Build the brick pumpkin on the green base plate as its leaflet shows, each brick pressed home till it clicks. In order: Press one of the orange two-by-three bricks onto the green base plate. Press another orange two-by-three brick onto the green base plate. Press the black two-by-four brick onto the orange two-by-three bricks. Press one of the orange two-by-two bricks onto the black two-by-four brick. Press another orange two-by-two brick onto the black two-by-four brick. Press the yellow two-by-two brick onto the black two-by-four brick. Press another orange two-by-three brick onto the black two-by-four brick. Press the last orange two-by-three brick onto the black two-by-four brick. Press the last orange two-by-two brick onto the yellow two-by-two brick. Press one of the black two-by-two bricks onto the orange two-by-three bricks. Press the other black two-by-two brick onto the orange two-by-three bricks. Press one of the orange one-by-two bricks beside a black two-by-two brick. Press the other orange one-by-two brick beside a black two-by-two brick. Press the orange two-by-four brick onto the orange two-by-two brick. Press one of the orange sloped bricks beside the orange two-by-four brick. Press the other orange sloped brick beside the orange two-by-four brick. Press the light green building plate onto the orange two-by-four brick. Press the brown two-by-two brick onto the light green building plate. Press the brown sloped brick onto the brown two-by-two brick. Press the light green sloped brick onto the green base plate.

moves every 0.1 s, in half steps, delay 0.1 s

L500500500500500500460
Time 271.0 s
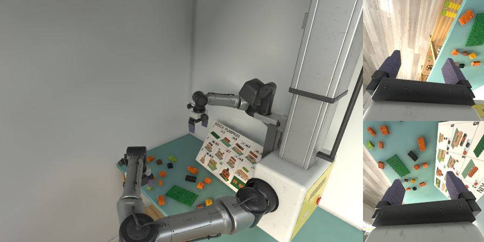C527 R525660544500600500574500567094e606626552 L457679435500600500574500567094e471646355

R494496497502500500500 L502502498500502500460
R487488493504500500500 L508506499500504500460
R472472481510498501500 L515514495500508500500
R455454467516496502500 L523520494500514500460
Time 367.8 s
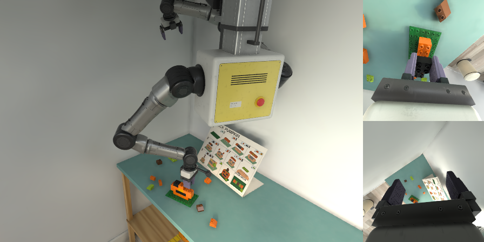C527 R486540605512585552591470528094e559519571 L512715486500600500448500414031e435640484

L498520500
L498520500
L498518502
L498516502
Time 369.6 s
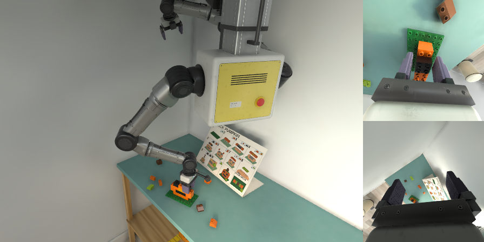C527 R486540605512585551591470528094e559519571 L512722486500600500448500415046e437641484

hold
L500480500
L494460503500496500500
L464452523500482500500
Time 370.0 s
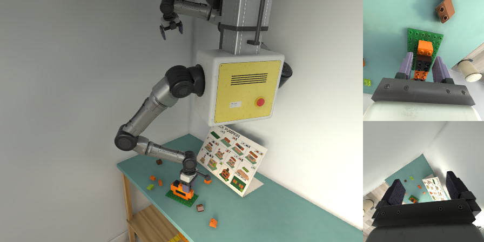C527 R486540605512585552591470528094e559519571 L512719486500600500448500415046e437641484

L427458545500464500491
L397476564500448500500
L382496573500438500500e437428482
L378508577500434500500
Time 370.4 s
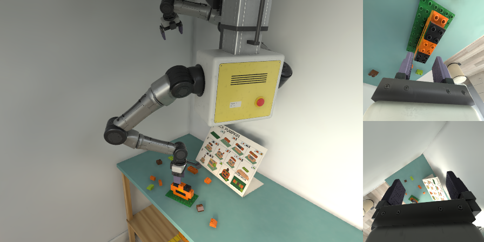C527 R486540605512585552591470528094e559519571 L496712496500600500473500404044e426631481

L380514577500434500500
L393536566500440500500
L412560556500448500500
L446566535500466500500
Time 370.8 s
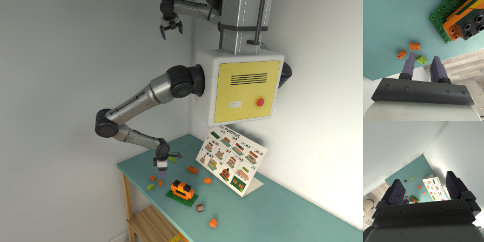C527 R486540605512585552591470528094e559519571 L473717510500600499518499402037e418620478

L476554516500482502500
L496530502
hold
L500500500502500500500
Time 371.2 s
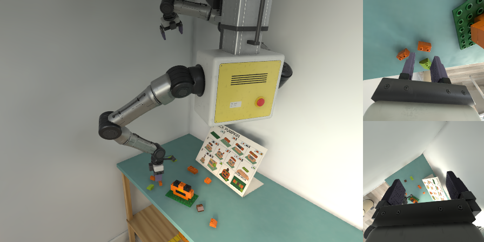C527 R486540605512585551591470528094e559519571 L468727514500600499530499405037e420624479

hold
hold
L502510500
L502522500
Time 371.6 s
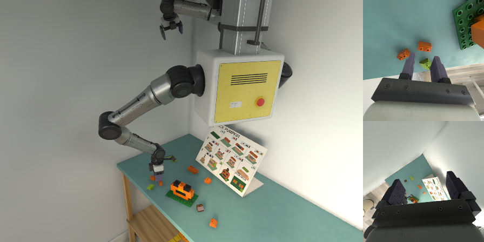C527 R486540605512585552591470528094e559519571 L468727514500600500530500405037e420624479

L502538498
L500548498
L500544500
L500530502
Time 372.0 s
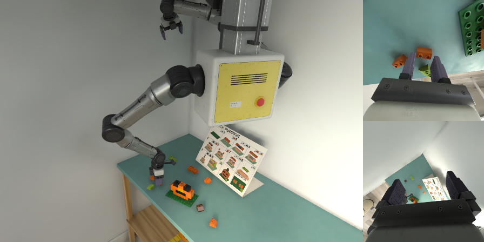C527 R486540605512585551591470528094e559519571 L468735513500600500530500405037e423628480

L500516500
hold
hold
L500498500500500500463
hold
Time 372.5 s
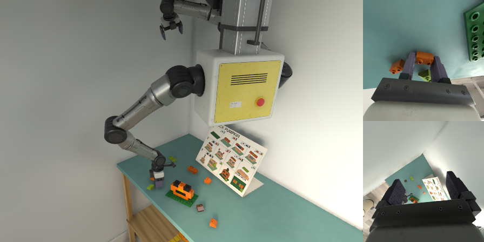C527 R486540605512585552591470528094e559519571 L468738514500600500530500405037e426630481

hold
hold
hold
hold
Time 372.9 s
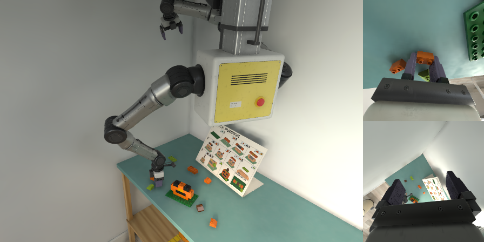C527 R486540605512585552591470528094e559519571 L468738514500600500530500405031e425630481

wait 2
L500486500500502500500
L504466498500510500500
L515438489500532500500e472464503
L530418479500554500500
L549416469500572500500
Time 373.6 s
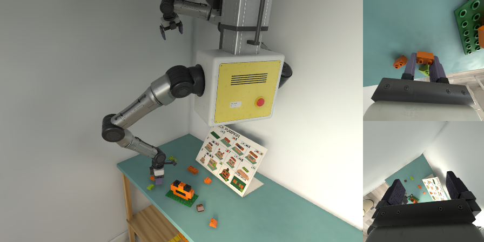C527 R486540605512585552591470528094e559519571 L470731513500600500521500402031e422626481

L564424458498580500500
L573430453498580500500
L569438456500570500500
L549468467500548498500
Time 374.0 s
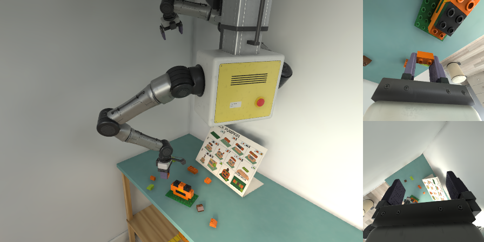C527 R486540605512585552591470528094e559519571 L481715505500600500469500405031e419621482

L530500481500524498500
L513518493500508500500
L504518496
L500512500
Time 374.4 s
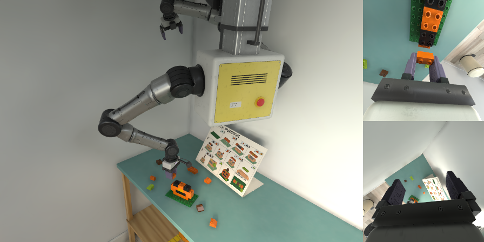C527 R486540605512585551591470528094e559519571 L488712500500600500448500415031e420623484

L500508500
hold
hold
hold
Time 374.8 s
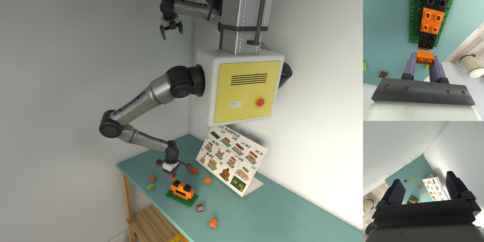C527 R486540605512585552591470528094e559519571 L488714500500600500448500415031e421624484

L498508500
L498516500
L500520500
L502520500
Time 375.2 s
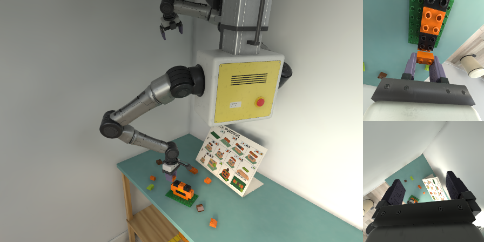C527 R486540605512585551591470528094e559519571 L488716500500600500448500415031e422625484

L502520500
L504518500
L502516500
L500514500
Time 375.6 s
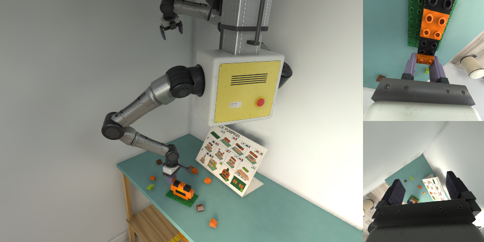C527 R486540605512585551591470528094e559519571 L489720500500600500448500415031e423627485

L498512498
L498514498
hold
hold
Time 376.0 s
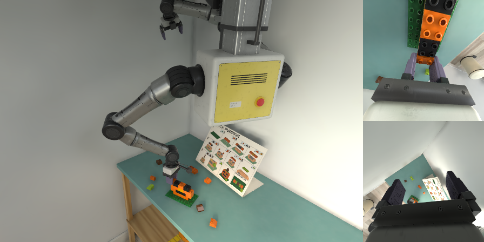C527 R486540605512585552591470528094e559519571 L489721500501600499448500415031e424627485

L500512498
hold
L500506498498500500511
L500502498
L500500498500500502515
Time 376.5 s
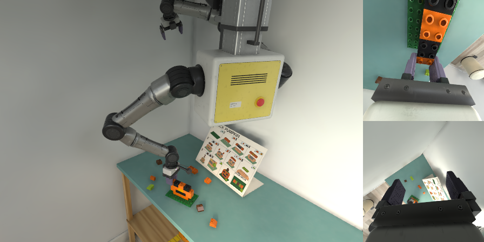C527 R486540605512585551591470528094e559519571 L489722500501600500448500415031e424628485

L500498498
hold
hold
hold
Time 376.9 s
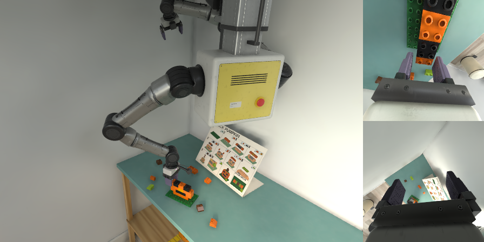C527 R486540605512585551591470528094e559519571 L489722500500600500448500415046e424628485

hold
L500482500
L498462504500496500500e486478503
L485436515500472500500
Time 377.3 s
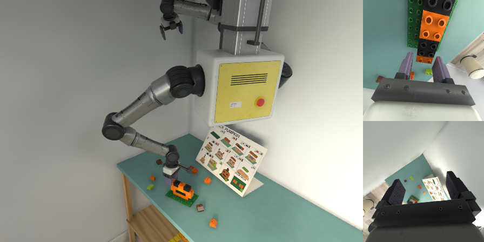C527 R486540605512585552591470528094e559519571 L489719500500600500448500414046e424627485

L469424531500442500500
L447446549500420500500
L433478566500410500500
L426498575500406500500
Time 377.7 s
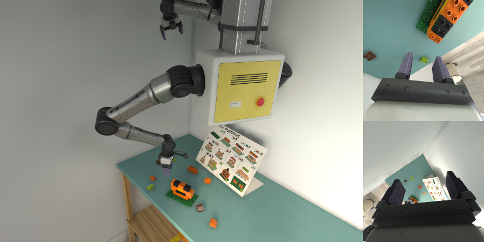C527 R486540605512585551591470528094e559518571 L481707507500600500488500401046e418619481

L427502573500404500500
L429512567500404500500
L435530564500406500500e503506508
L453564550500412500500
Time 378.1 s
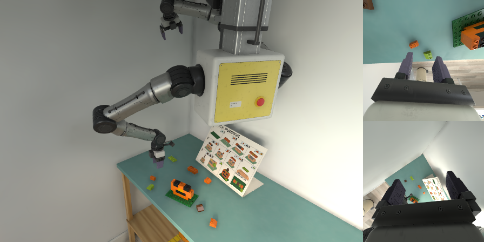C527 R486540605512585552591470528094e559518571 L466709522500600500553500415046e416616479

L471588531500422500500
L489582509500446500500
L498558502500470502500
L500530500
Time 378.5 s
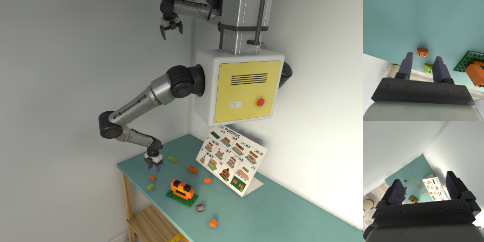C527 R486540605512585551591470528094e559519571 L461724528501600499586499449046e420623481

L500512498500498500500
hold
hold
L502508502
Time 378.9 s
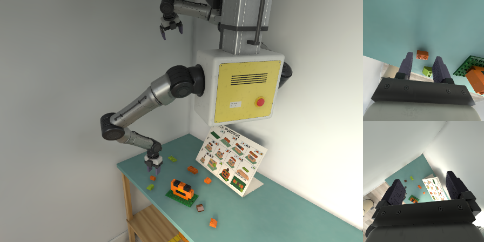C527 R486540605512585551591470528094e559519571 L461727527500600499588500452046e422626481

L502520502
L502538500
L500548500
L500542500
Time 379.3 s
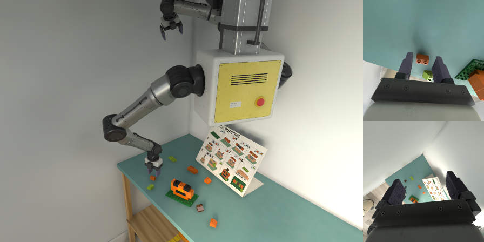C527 R486540605512585551591470528094e559519571 L461732528500600499587499452046e424628482

L500528500
L498514500
hold
L500500500
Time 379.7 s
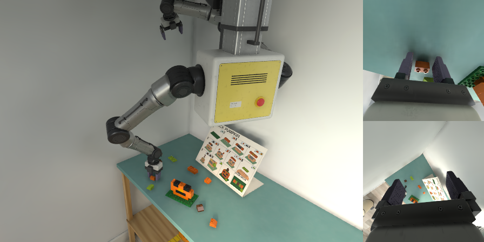C527 R486540605512585551591470528094e559519571 L461737528500600499587499452046e427632483

L502500500502500500460
L500500500500500500460
L500500500500500500460
L500500500500500500460
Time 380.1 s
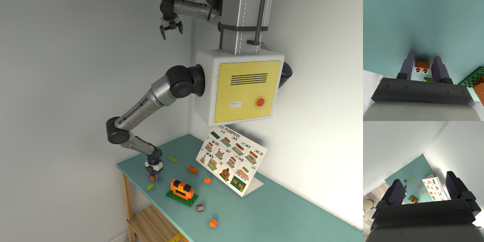C527 R486540605512585551591470528094e559519571 L461737528500600500587500452038e427632483

L500500500500500500467
hold
hold
L500500500
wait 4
L500482500500504500500
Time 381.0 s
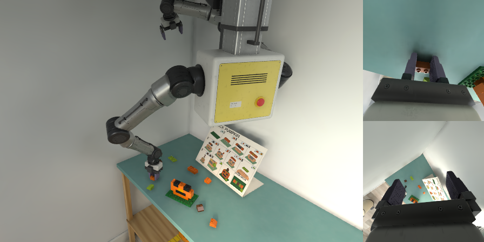C527 R486540605512585551591470528094e559519571 L461737528500600500587500452031e427632483

L502460498500510500500
L513426489500526500500e465458491
L531406475500542500500e459448488
L559412453500560500500
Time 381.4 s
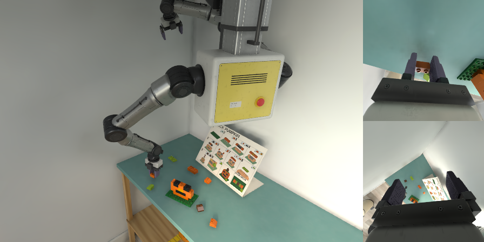C527 R486540605512585552591470528094e559519571 L462730527500600500583500444031e423627482

L583434434500572500500
L602458422500582500500
L606474418498586500500
L607482416498588500500
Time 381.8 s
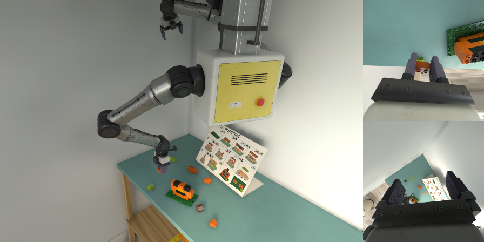C527 R486540605512585551591470528094e559519571 L477715515500600500548500412031e420623480

L609484416500588500500e532540523
L607484416500584498500
L607482416500578500500
L604484418498568500500
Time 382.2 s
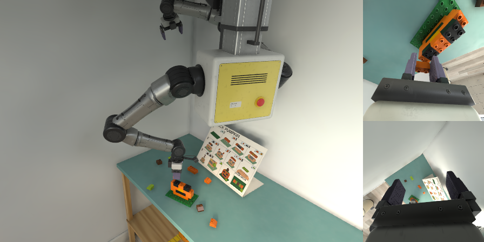C527 R486540605512585551591470528094e559519571 L499711498500600500488500401031e426630483

L596488425498554500500
L565504450500536500500
L535520471500518500500
L511526489
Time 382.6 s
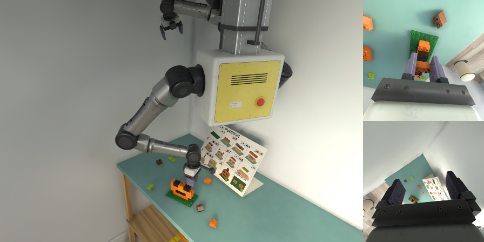C527 R486540605512585551591470528094e559519571 L517709483500600500450500413031e438642486

L502520496
L500512502500500500500
L500508502
hold
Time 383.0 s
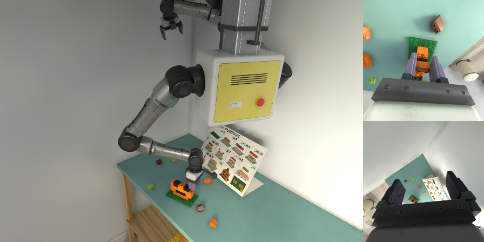C527 R486540605512585551591470528094e559519571 L519713482500600500448500415031e441644486

hold
hold
L498508500
L498514500
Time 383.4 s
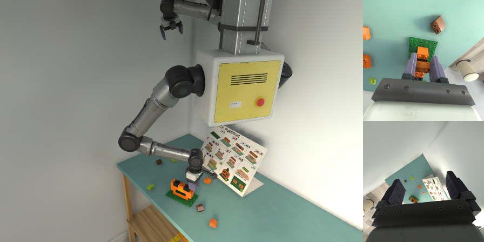C527 R486540605512585552591470528094e559519571 L519714482500600500448500415031e441644486

L498518500e505502507
L500520500
L500520502
L498518502
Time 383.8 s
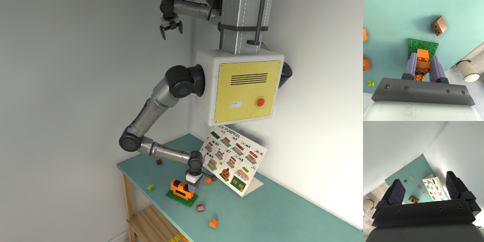C527 R486540605512585552591470528094e559519571 L519718482500600500448500415031e442644487

L498516502
L498514502
L500512500
L500510500
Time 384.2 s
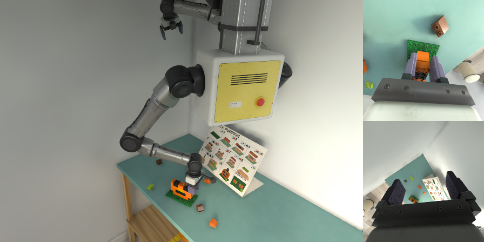C527 R486540605512585551591470528094e559519571 L518721482500600500448500415031e442645487

L500510500
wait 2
L500502500500500500512
L500500500500500500515
hold
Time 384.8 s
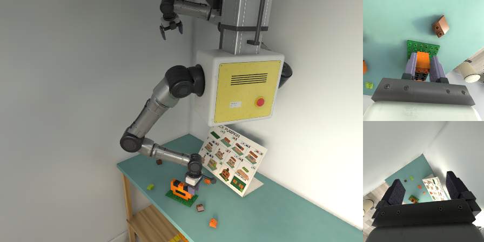C527 R486540605512585551591470528094e559519571 L518721482499600500448500415031e443645487

L500498500
hold
hold
hold
L500482500
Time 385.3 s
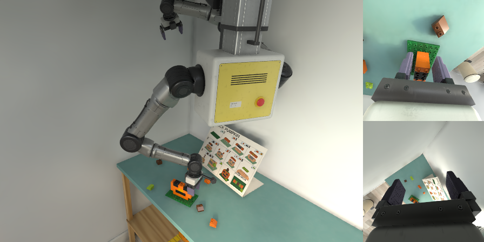C527 R486540605512585551591470528094e559519571 L518721482500600500448500415046e443645487

L500458500
L500422504500502500500
L499396514500506500500
L501398548500508500500e484476545
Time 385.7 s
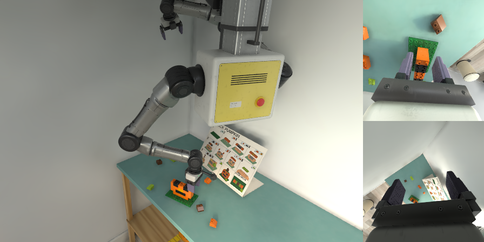C527 R486540605512585552591470528094e559519571 L518713482500600500448500415046e440643487

L504418587500508500500
L506454621500510500500
L505482633500512500500
L505498637500512500500
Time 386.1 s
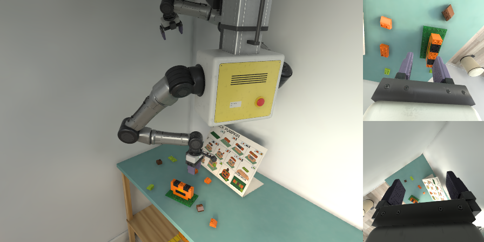C527 R486540605512585552591470528094e559519571 L519696497500600500443500418046e438638499

L507502639500512500500
L507510639500512500500
L505522633500510500500
L505554615500510500500
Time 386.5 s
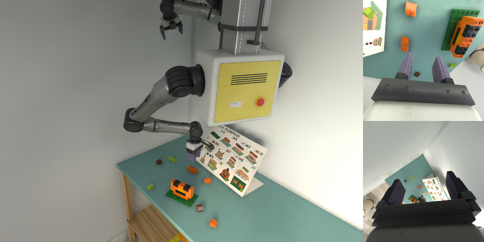C527 R486540605512585552591470528094e559519571 L520697526500600500436500423046e441633515

L503586591500510500500
L503610555500508498500
L500616524500506498500
L500596502502504500500
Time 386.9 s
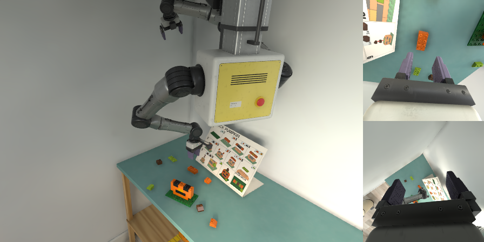C527 R486540605512585552591470528094e559519571 L521712545500600499431499428046e449634523

L500564498502504500500
L500530498
hold
hold
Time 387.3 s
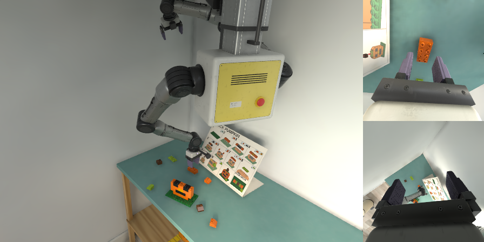C527 R486540605512585551591470528094e559519571 L521726546500600500429500430046e455639521

hold
L500502498
hold
L500506500
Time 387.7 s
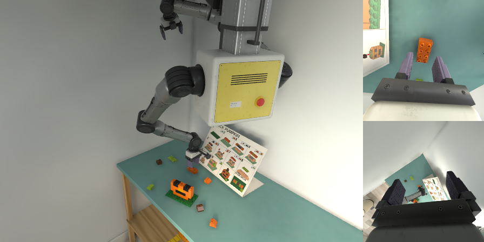C527 R486540605512585552591470528094e559519571 L521727546500600500429500430046e455639521

L500514500
L500528500
L500544500
L500548500
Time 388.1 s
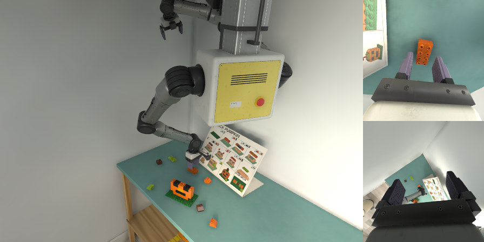C527 R486540605512585551591470528094e559519571 L521730546500600500429500430046e456640520

L498538500
L498522500
hold
hold
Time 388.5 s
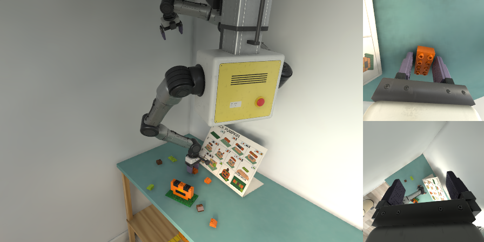C527 R486540605512585551591470528094e559519571 L521737546500600500429500430046e460643519

hold
L500500500500498500460
L500500500500498500460
L500500500500500500460
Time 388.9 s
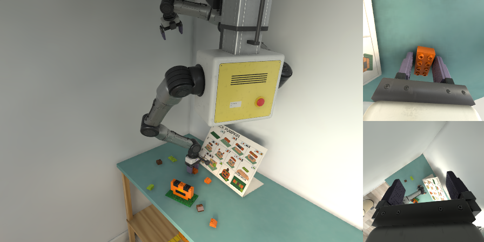C527 R486540605512585552591470528094e559519571 L521738546500600500429500429046e460643519

hold
L500500500500500500460
L500500500500500500466
hold
